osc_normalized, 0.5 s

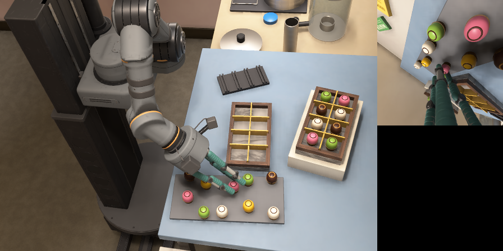R 448 -307 901, 67 -5 -74, -74 5 -67, 29. Base. Camera 571 -888 1947, -21 57 -80, 97 19 -12

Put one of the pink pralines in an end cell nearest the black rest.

[-0.001, 0.004, 0.070, 0.000, 0.000, 0.000, 0.58, 0.000, 0.000, 0.000]
